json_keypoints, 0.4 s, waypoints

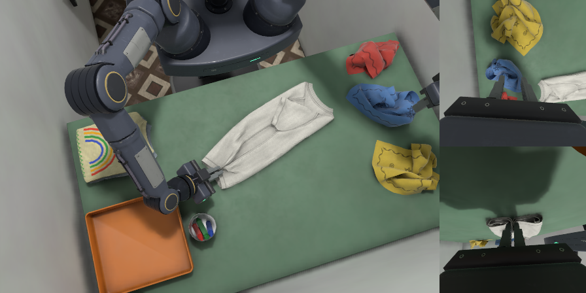R 485 -158 23, -22 72 -66, -96 -30 0, 5. L 504 401 202, 0 1 -100, 1 -100 -1, 35. Base. Camera 653 -196 984, -24 7 -97, 29 96 0
{"right": {"points": [512.2, -243.9, 102.7, 497.4, -154.3, 23.3, 473.4, -161.8, 23.3]}, "left": {"points": [504.6, 400.6, 321.5, 504.4, 373.9, 201.4, 503.6, 428.8, 201.7]}, "base": [0.0, 0.0, 0.000]}

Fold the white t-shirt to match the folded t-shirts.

{"right": {"points": [502.3, -213.0, 160.8, 490.2, -137.5, 67.7, 469.1, -144.0, 67.8]}, "left": {"points": [504.1, 400.9, 321.8, 504.0, 374.1, 201.6, 503.2, 429.1, 201.9]}, "base": [0.2, -0.2, 0.000]}
